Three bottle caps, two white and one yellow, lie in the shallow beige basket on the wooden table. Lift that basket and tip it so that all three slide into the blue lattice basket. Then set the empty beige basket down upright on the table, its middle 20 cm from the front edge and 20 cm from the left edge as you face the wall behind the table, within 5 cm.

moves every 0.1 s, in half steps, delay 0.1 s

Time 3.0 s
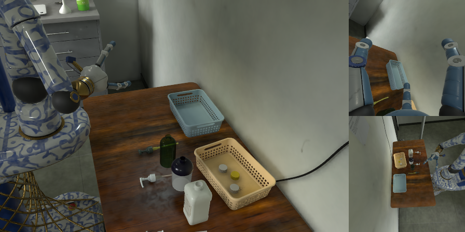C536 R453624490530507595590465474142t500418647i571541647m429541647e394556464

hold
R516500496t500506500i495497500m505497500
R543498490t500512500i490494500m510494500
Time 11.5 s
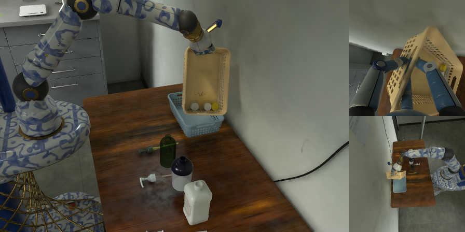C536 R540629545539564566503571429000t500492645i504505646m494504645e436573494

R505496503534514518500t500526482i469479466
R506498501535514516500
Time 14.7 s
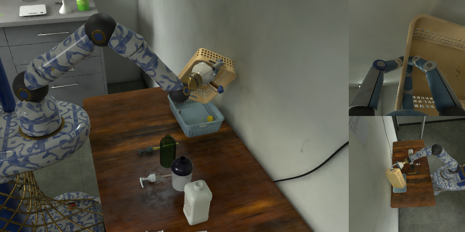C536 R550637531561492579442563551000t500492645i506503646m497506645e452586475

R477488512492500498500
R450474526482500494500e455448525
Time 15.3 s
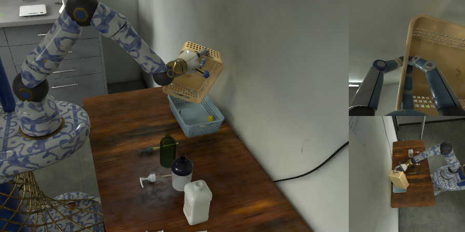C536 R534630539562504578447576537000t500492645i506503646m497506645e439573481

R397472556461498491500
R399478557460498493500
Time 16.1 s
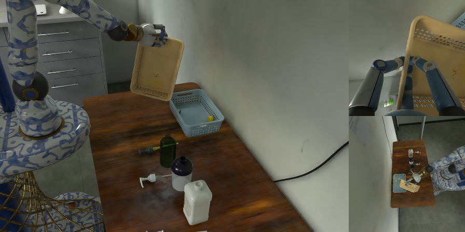C536 R493625561561539569457589487000t500492645i506503646m497506645e397555484

R436498537472494497500
R460498525479496499500
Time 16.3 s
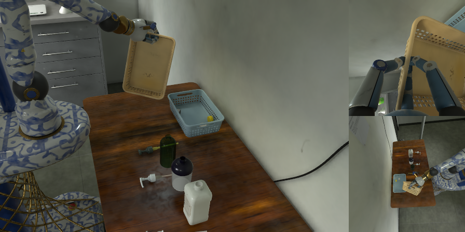C536 R484625566561547564459588474000t500492645i505503646m496506645e391555483

R472502520484496500500
R471502518487496499500
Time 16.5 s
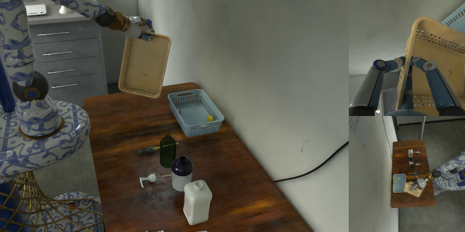C536 R481625568560551562460586468000t500492645i505503646m496506645e388554482

R472500516487496499500e500500488
R467502520482496499500e507500483
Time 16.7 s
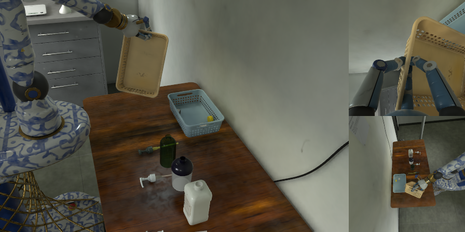C536 R477625569560553560461585464000t500492645i505503646m496506645e387554482

R451506532473492498500e510500492
R435514539466490499500e505500503
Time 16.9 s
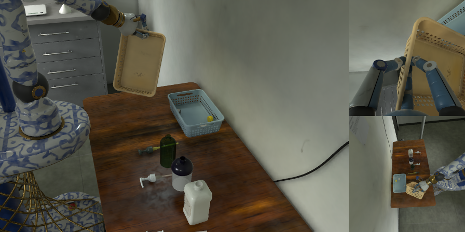C536 R474625571559557557462582457000t500492645i505503646m496505645e388554480

R430524540462488498500
R436534537461486495500
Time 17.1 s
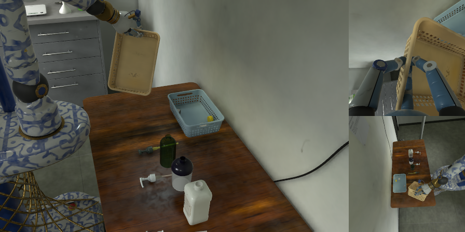C536 R467627575558563552465576446000t500492645i505503646m496505645e388554480

R445542535461484495500
R448554532463484496500
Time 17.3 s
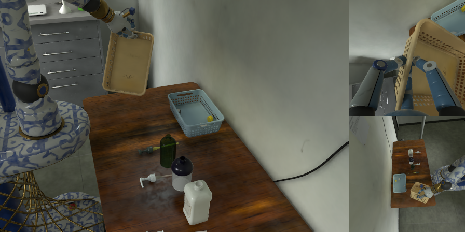C536 R460631578556569545470568434000t500492645i505503646m496505645e389555483

R453564528464484498500
R460572525463484496500
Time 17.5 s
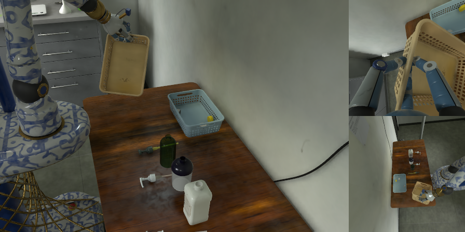C536 R455637581555574539475559423000t500492645i505503646m496505645e390555488

R466580522464482495500
R470584519464480495500
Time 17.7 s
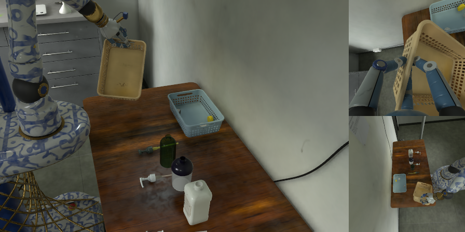C536 R451645583554578532480549415000t500492645i505504646m496505645e392556494

R476586514464480495500
R482584510466480494500
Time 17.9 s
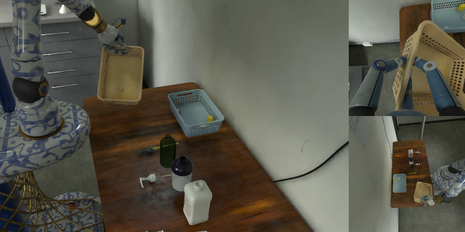C536 R448654585554580526488537408000t500492645i505504646m496505645e394558502

R489584507466480494500
R492584505465480493500
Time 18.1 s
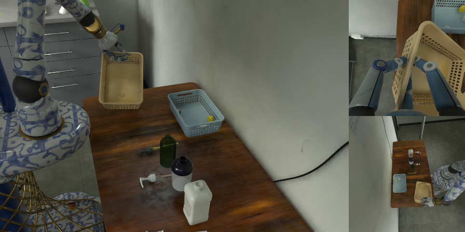C536 R446663586554582520495526404000t500492645i505504646m496505645e396561509

R495584504466480491500
R499582502467478490500
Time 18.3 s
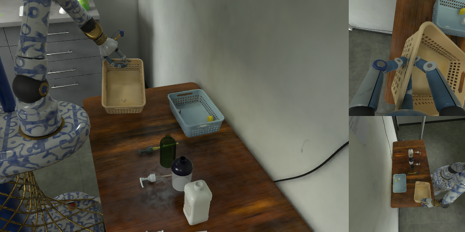C536 R446672586555582513503514401000t500492645i505504646m495505645e397564517

R500580500468478491500
R499574502470480492500
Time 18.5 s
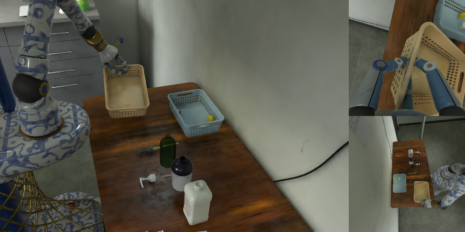C536 R446681586557582508511502401000t500492645i505504646m495505645e399569524

R497566501473482491500
R499558502479486492500
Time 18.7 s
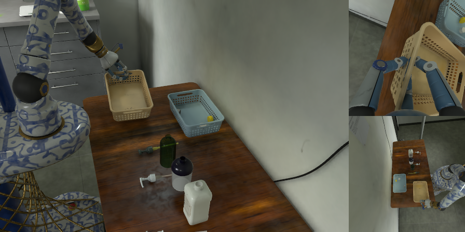C536 R446689586559581503518491402000t500492645i505504646m495505645e399574531

R500554500486490496500
R500548500492496498500
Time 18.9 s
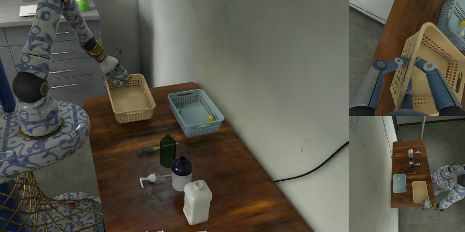C536 R446695586561579501522484404000t500492645i505504646m495505645e400578536

R498544499
R498538499
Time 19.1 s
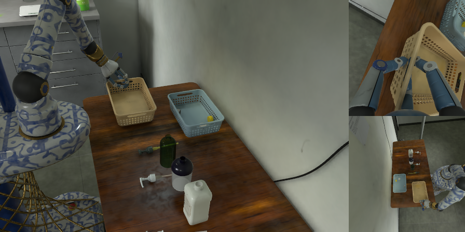C536 R446700586562579499523482404000t500492645i505504646m495505645e400582540

R500530500
R500522500
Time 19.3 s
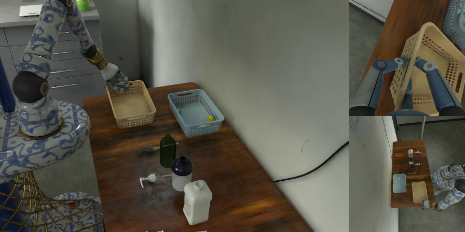C536 R446704586562579499523482404000t500492645i505504646m495505645e400585542

R500510500500498500500
hold
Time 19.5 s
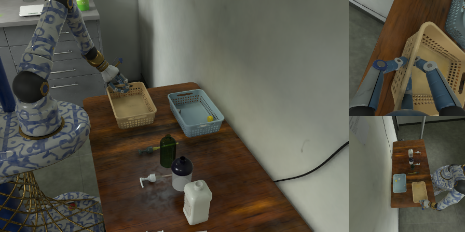C536 R446706586562579500523482404000t500492645i505504646m495505645e400587544

hold
R500500500t500526482i469481469m530481471
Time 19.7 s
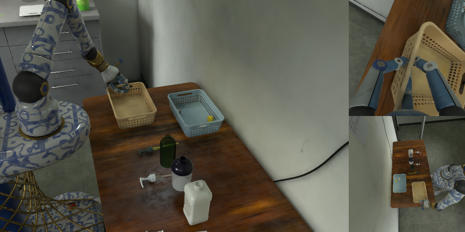C536 R446706586562579500523482405000t500492645i505504646m495505645e400587544

Rt500514490i482489483m517488484
Rt500495499i503501497m496500498
Rt500486502i515507501m485506502
Rt500485502
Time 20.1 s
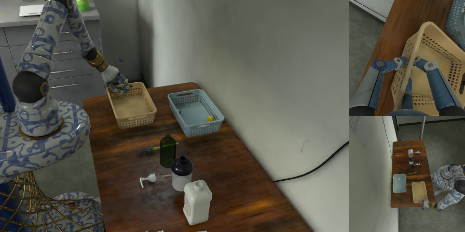C536 R446706586562579500523482405000t500490644i505504645m494505644e400587544

Rt500488502
Rt500496501i505503501
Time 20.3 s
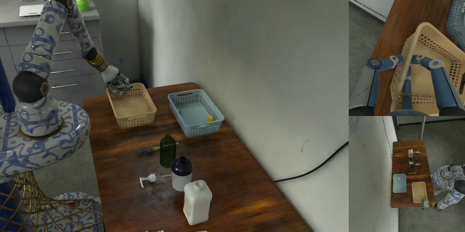C536 R446706586562579500523482405021t500480646i515509646m485509646e400587544

Rt500501500m498501500
R498494499t500498500i504502500m496503500
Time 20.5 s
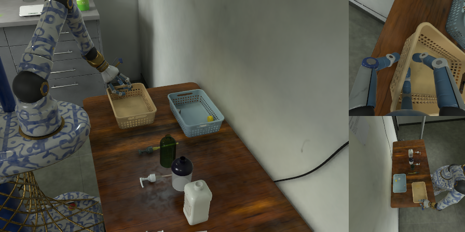C536 R446706586562579500523482405030t500475647i519511647m481511647e400587544

R498484499t500496500i505503500m495503500
R494468499t500497500i503502500m497502500
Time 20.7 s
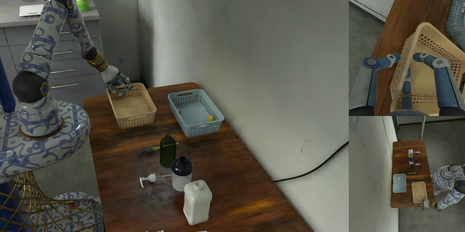C536 R446705586562579500523482405031t500476647i520512647m480511647e400586544

R489446498503502499500t500494500i506504500m494504500
R482428499504502500500t500497500i503502500m497502500
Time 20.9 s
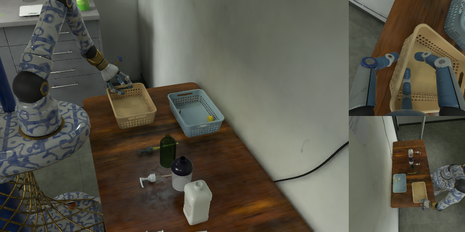C536 R445702586562579500524482405038t500473647i523514647m477513647e400584542

R476410497508500502500t500493500i507504500m493504500
R473400495510500503500t500498500i502501500m498501500
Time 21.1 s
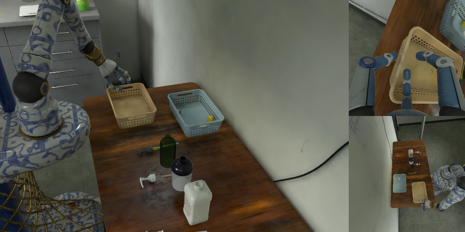C536 R443695586562579501523483404045t500470647i526515647m474515647e399580538

R469398493510500503500t500493500i506503500m494503500
R468410495508502502500t500489500i509505500m491505500
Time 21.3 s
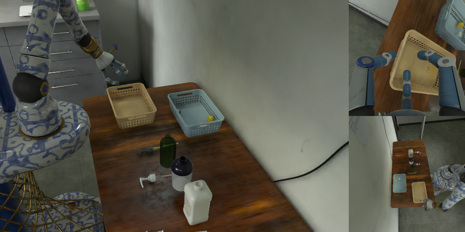C536 R440685586561579505524487404051t500467647i529517647m471517647e397573530

R473426495506502501500t500485500i513508500m486508500
R480448498504502500500t500483500i515509500m485509500
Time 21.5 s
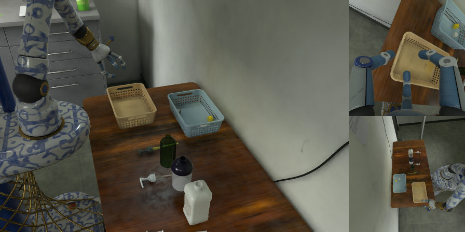C536 R437675585560580507524491403060t500462647i532519647m468519647e396567523

R491474499t500486500i514508500m486508500
R497492501500500500500
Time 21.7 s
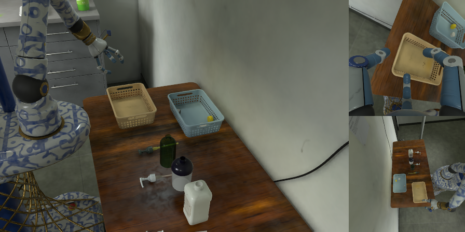C536 R435669585560580509523493403080t500451647i541524647m459524647e395565518

hold
hold
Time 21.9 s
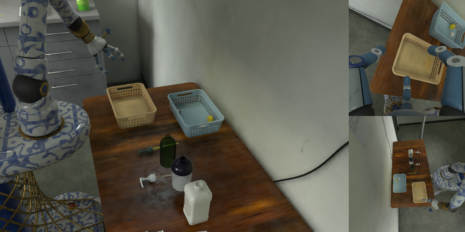C536 R434668585560580509523493403097t500444647i549528647m451528647e394564518

hold
hold
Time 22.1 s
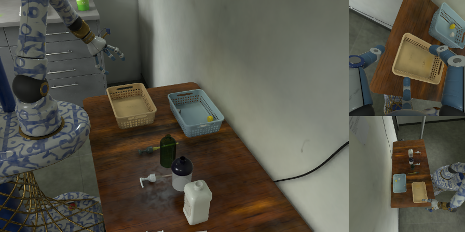C536 R434668585560580509523493403099t500443647i550529647m450529647e394564518

hold
hold
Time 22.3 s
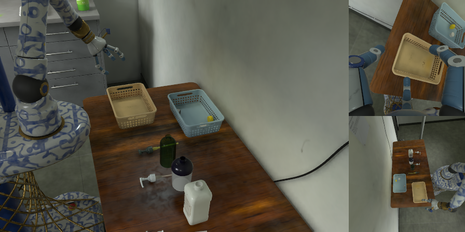C536 R434668585560580509523493403100t500443647i550529647m450529647e394564518

hold
hold
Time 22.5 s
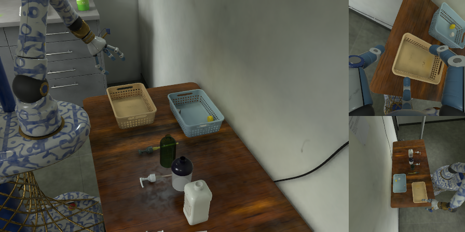C536 R434668585560580509523493403100t500443647i550529647m450529647e394564518

hold
hold
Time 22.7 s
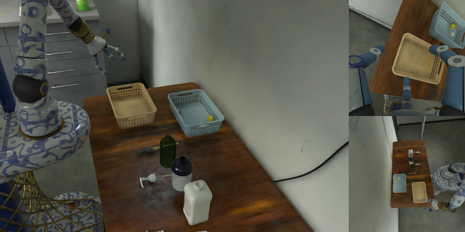C536 R434668585560580509523493403100t500443647i550529647m450529647e394564518

done
